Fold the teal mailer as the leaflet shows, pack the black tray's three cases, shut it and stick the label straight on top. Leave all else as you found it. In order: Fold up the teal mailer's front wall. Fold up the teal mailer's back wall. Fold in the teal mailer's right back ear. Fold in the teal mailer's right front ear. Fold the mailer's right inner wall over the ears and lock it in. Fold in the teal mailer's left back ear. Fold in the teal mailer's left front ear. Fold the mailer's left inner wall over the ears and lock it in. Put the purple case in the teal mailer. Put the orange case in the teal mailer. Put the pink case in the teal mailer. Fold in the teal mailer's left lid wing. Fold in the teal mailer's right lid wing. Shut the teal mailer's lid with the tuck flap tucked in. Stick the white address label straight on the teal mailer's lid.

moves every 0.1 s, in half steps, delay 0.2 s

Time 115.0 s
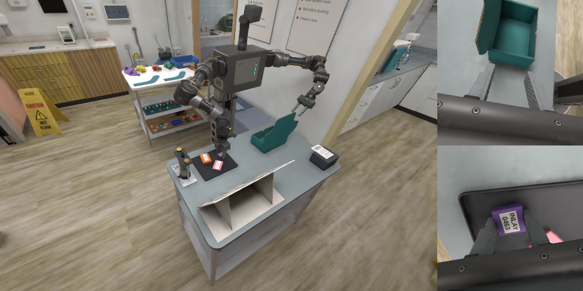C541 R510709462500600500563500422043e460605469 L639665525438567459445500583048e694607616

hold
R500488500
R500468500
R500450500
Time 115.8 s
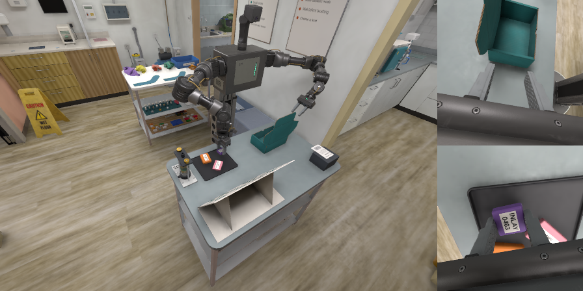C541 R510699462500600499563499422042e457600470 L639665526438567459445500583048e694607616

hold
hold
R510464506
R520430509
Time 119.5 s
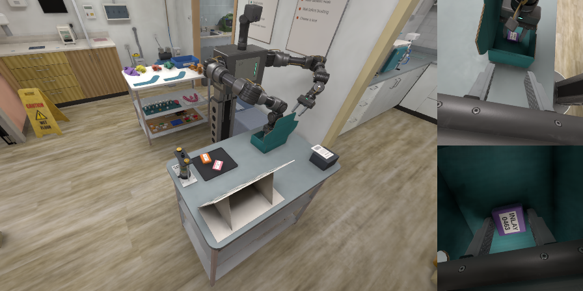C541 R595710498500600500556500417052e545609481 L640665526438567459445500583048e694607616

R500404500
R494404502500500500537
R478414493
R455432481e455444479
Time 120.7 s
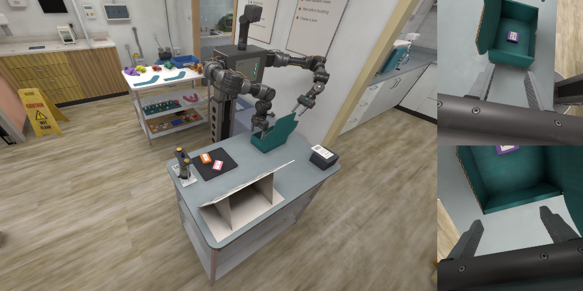C541 R563685485500600499551499414089e511590467 L639665526438567459445500583048e694607616

R384502454500508500500e376502490
R386500452500508502500e376500496
R386500454500508502500e376502504
R384500454500508502500e376502512
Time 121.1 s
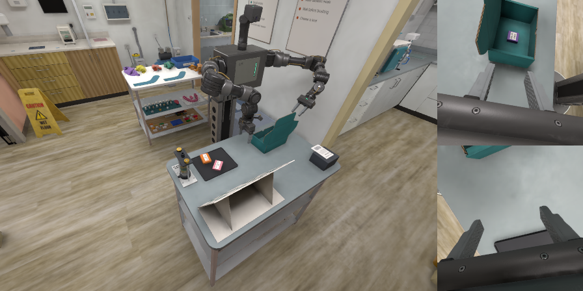C541 R544685478501600500546499411089e494590465 L640665526438567459445500583048e694607616

R386500456500508500500e377506520
R384500454500508500500e381506528
R386500454500510500500e389508534
R386500454500510502500e395510537
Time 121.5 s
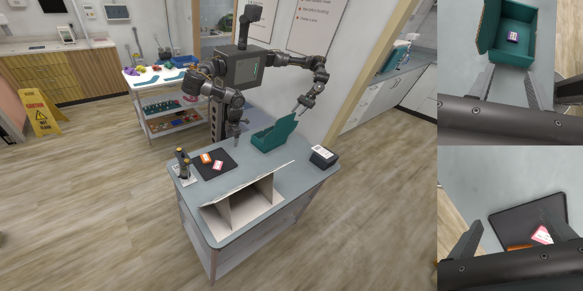C541 R523685469500600500542500409089e470591467 L640665526438567459445500583048e694607616

R390500456500508500500e403512541
R397500457500506500500
R411500463500506500500
R429504472
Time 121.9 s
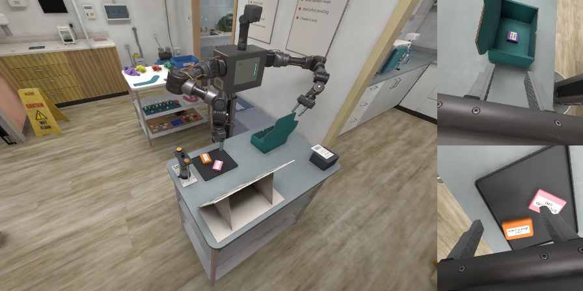C541 R499686459501600500536500407089e445594476 L639664526438567459445500583048e694607616

R447522480
R461540483
R472556487
R482556491
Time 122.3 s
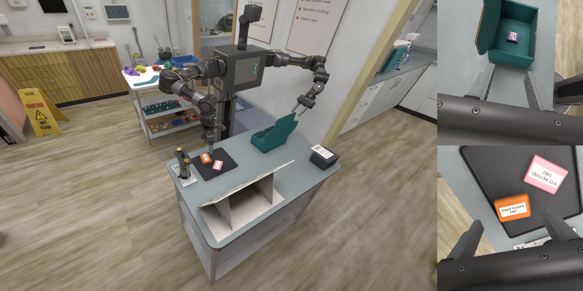C541 R488689455500600500534500406089e438597480 L639665526438567459445500583048e694607616

R490538496
R496516498498500500500
hold
hold
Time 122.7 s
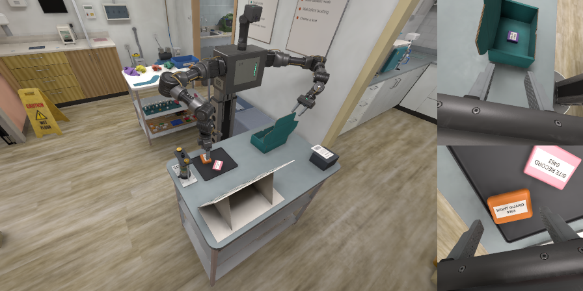C541 R485697453500600500534500406089e438600480 L639665525438567459445500583048e694607616

hold
R502524500
R504544500500498502500
R504550500
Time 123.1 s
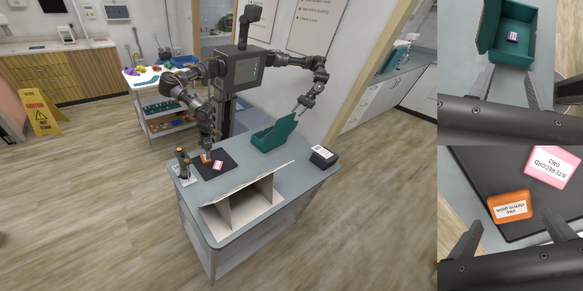C541 R485698453500600500534499406089e438601480 L639665526438567459445500583048e694607616

R502538498
R500526500
R500518502
hold
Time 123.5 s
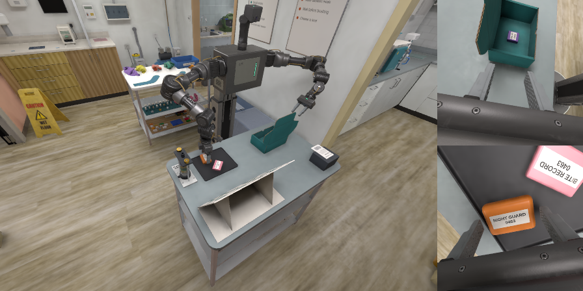C541 R486706453499600500535500406089e441604478 L640665525438567459445500583048e694607616

hold
R500500498
R500500500500500500494
hold
hold
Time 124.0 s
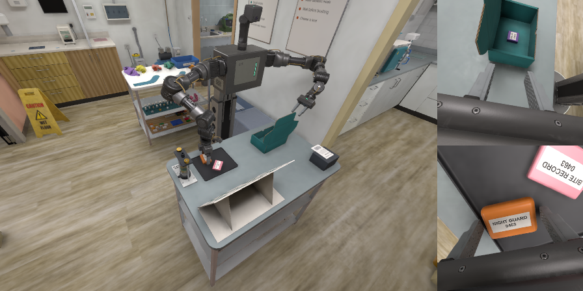C541 R486707453499600500535500406089e441604477 L639665525438567459445500583048e694607616

R500500500500500500494
hold
R500500500500500500494
hold
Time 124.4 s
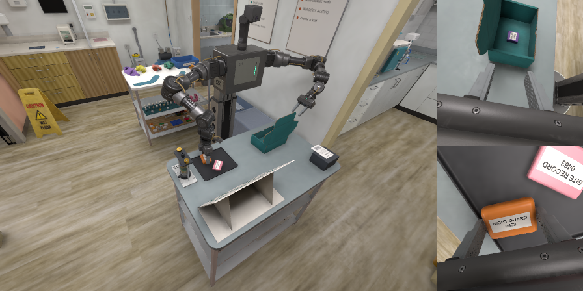C541 R486707453499600500535500406078e441604477 L639665526438567459445500583048e694607616

hold
R500490500
R500472500
R500456500
R500452500
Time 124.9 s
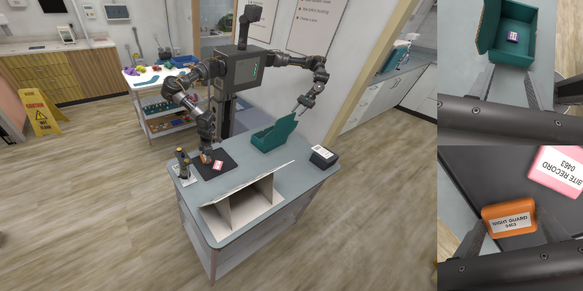C541 R486706453499600500535500406077e441604478 L639665525438567459445500583048e694607616

R500462502
R500480500
hold
hold
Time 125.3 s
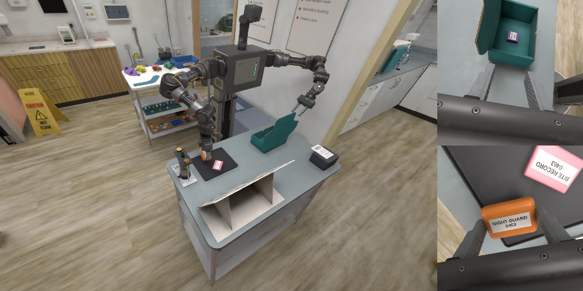C541 R486699453499600500535500406077e439601479 L639665526438567459445500583048e694607616

hold
R508458504
R520420509
R536412513
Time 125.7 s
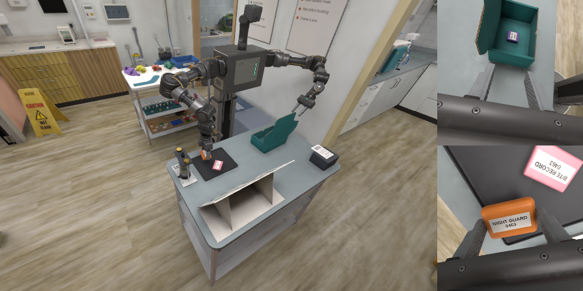C541 R486698453499600500535500406077e439601479 L639665525438567459445500583048e694607616

R547438520
R565468524502498500500
R579488529502496500500
R595500535500492500500
